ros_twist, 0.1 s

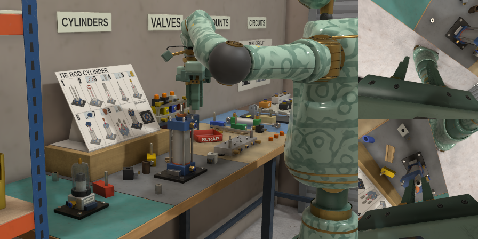R 457 12 242, 1 -1 -100, -92 40 -1, 17. L 366 264 285, 0 -1 -100, 12 -99 1, 44. Base. Camera -17 1530 506, 32 -93 -20, -95 -33 0

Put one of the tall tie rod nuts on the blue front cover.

right_twist: {linear: {x: 0.002, y: 0.000, z: -0.043}, angular: {x: 0.00, y: 0.00, z: 0.00}}
right_gripper: {position: 0.000}
left_twist: {linear: {x: 0.000, y: 0.000, z: 0.000}, angular: {x: 0.00, y: 0.00, z: 0.00}}
left_gripper: {position: 0.044}
cmd_vel: {linear: {x: 0.000, y: 0.000}, angular: {z: 0.00}}
